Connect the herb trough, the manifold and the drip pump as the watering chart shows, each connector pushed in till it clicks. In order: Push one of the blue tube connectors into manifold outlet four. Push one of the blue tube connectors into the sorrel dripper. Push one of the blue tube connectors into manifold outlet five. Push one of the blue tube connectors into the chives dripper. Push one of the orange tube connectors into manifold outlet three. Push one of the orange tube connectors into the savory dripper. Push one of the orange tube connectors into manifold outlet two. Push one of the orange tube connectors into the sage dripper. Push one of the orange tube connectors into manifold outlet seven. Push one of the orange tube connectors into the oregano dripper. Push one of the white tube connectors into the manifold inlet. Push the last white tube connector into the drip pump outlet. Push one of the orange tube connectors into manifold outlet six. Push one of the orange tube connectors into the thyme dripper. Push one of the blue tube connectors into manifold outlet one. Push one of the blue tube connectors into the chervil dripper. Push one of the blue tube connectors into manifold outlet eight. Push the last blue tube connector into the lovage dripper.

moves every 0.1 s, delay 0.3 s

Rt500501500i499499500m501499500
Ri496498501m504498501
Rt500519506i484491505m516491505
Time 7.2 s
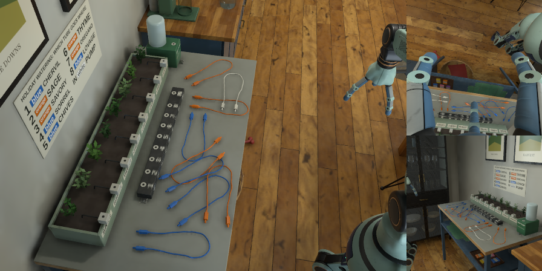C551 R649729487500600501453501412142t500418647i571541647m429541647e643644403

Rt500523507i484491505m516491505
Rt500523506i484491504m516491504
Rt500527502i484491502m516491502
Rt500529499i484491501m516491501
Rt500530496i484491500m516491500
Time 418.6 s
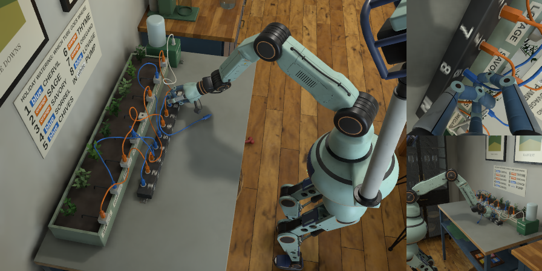C551 R467794545413549499451413505019t500527604i509510643m493511643e561693515

hold
hold
Rt500498501i506504499m494504499
Rt500498502
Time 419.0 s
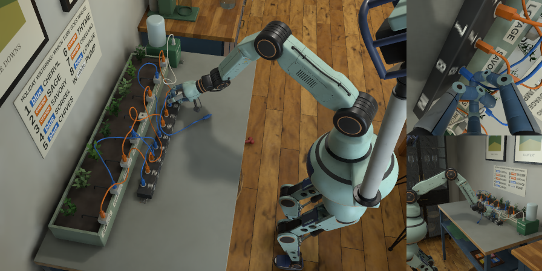C551 R467792545414551499449414505014t500528605i508503642m492504643e562691514

Ri506504499m494504499
Rt500500502i508504501m493504500
Rt500500502i505503503m495503503
Ri500501503m499501503
Rt500500498i496499502m503499502
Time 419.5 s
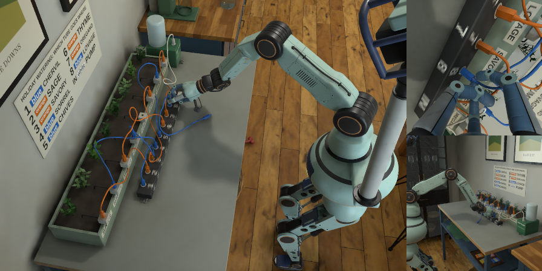C551 R467792545414551499449414505020t500526606i513506641m488507641e562691514

Ri496499502m502499502
Ri499500502m501500502
Ri501501502
Rm500500501
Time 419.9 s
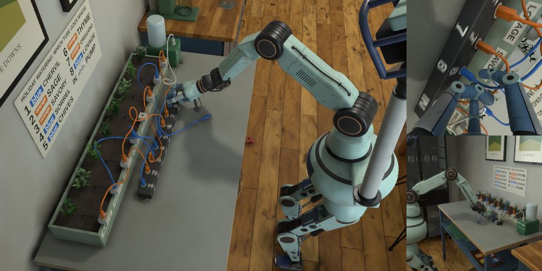C551 R467792545414551499449414505025t500526608i516508644m484509644e562691514

Rt500500501
R501499500
R508493500t500500502
R517486500499499500500t500500502
R523484498496493500500t500500502
R524487495493485499500t500500502
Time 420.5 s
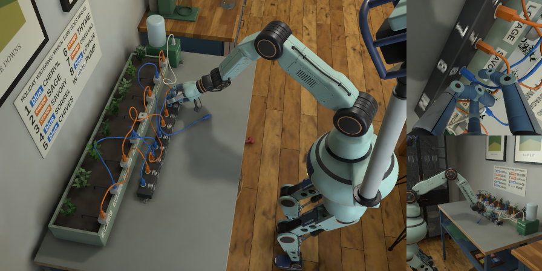C551 R468792545414551499449414505024t500526606i515508646m485509646e562691514

R520492494491480496500
R516496493491478493500
R513499493493478490500
R512500493496477487500
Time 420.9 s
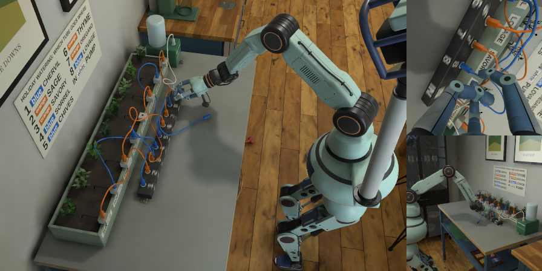C551 R476786544415551487449414504024t500526609i515509646m485509646e568685517

R511501492500476483500
R511501492503476479500
R510500491507478476500
R509500491512480475500
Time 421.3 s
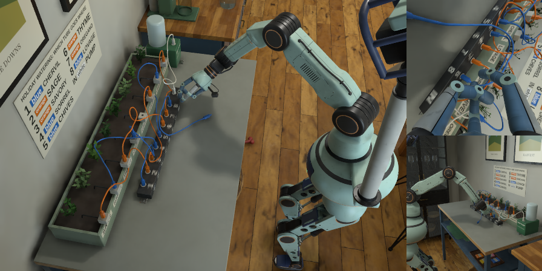C551 R483785540432559457437422494024t500526610i515509646m485509646e570688522

R509500490516483473500
R509500490519486472500
R507500490521489473500
R507500490523490474500
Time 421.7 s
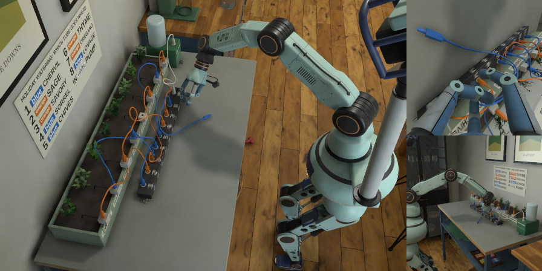C551 R489786536471580448422449465024t500526610i515509646m485509646e565693520

R507501490525492475500
R508502490528494476500
R508503490529495479500
R507506490530495481500
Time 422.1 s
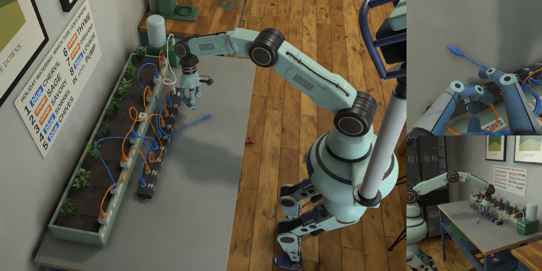C551 R494786532514595473419495442024t500526610i515509646m485509646e556697510

R507513491530495483500
R507521493527495486500
R506523497517497492500
R504521500
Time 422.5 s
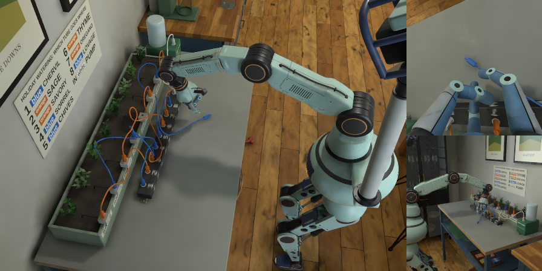C551 R498787530544589514429544445024t500526610i515509646m485509646e548703496

R502513501501499499500
hold
hold
hold
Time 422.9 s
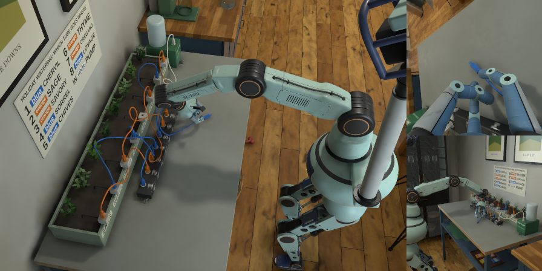C551 R501796529554576537438565457024t500526610i515509646m485509646e544711489

hold
R502501501
R503503502500501500500
R504503503
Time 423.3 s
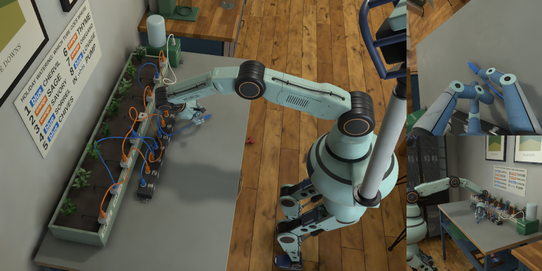C551 R501797529554575538439566456024t500526610i515509646m485509646e544712489

R504503503
R504503503500501500500
R504503502
R504503502
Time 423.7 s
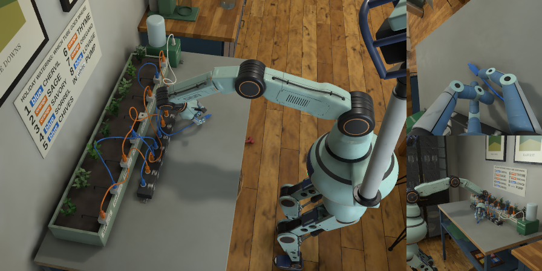C551 R503798530554575537439566457024t500526610i515509646m485509646e544712490

R504503503501501500500
R504504503
R503504503
R503503503
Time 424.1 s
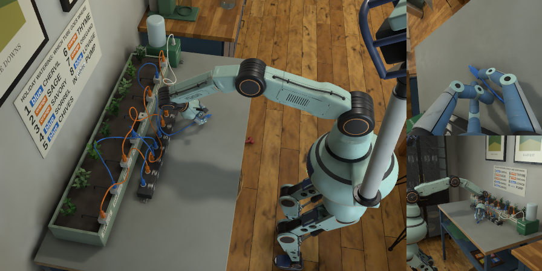C551 R504799531555575537438566457024t500526610i515509646m485509646e544711490

R504503503500501500500
R503503502
R502504501
R500504500
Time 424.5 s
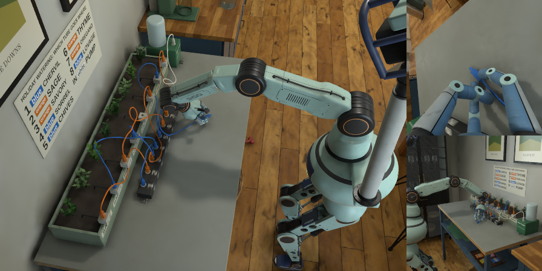C551 R506801532555575537438566458024t500526610i515509646m485509646e544711491

R500503500
R500503500
R500503500
R500504500
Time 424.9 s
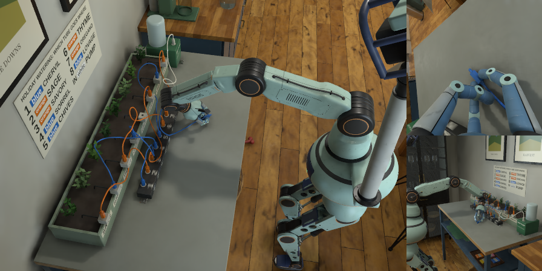C551 R506802533555575536437566459024t500526610i515509646m485509646e544712492

R500504500m500501501
R500504500m501502501
R500500500i499501502m501504502
R501499500i498503502m500506502
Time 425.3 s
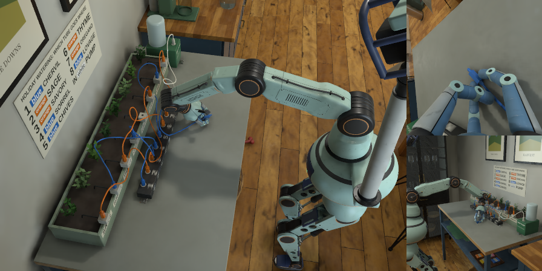C551 R506804533555575536437566459024t500526610i515508646m485508646e544713492

Ri498504502m500508501
Ri498504501
Rm500507500
Ri500504499m500506499
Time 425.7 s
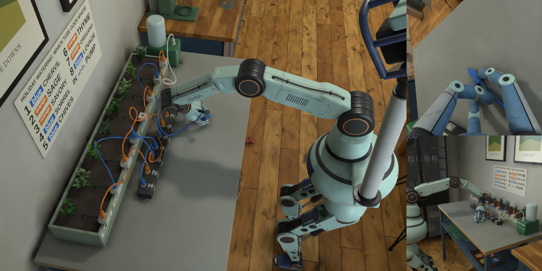C551 R506803532555575536437566459024t500526610i515508647m485508647e544713492

hold
Rt500501496i494496499m506495500
Ri487491492m513491492
Rm512491492
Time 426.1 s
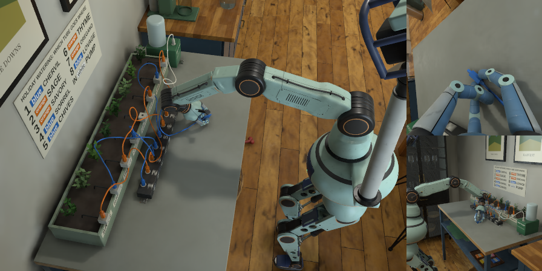C551 R507803532555575536437566459025t500526610i514509647m485510646e544712492

Ri489495493m510495493
Ri492501496m508500496
Rm508502497
hold
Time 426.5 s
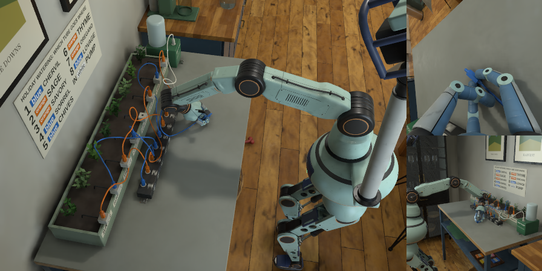C551 R507804532555575536437566459019t500527606i513502645m487503644e544713492

hold
hold
hold
Rt500500497i486495493m513495494
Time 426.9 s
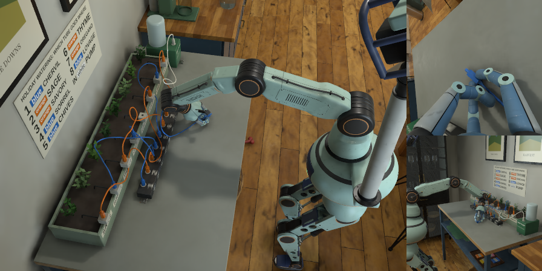C551 R507804532555575536437566459020t500527606i513505645m487505644e544713492

Rt500500498i485495492m514495492
hold
Rt500500501i487498493m513498493
Rm513499494
Rt500500502
Rt500500501
